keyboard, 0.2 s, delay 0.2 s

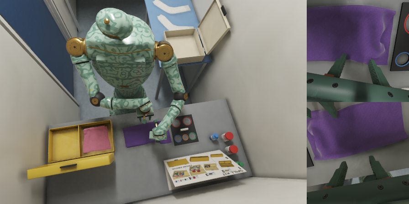R 25 1209 349, 3 99 -17, -98 0 -18, 55. L 111 1235 225, 3 100 7, 100 -3 -5, 56. Base. Camera 1304, 6 93 37, 100 -7 0

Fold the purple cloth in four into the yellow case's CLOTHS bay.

L> a18 r3 s6 i2 q4
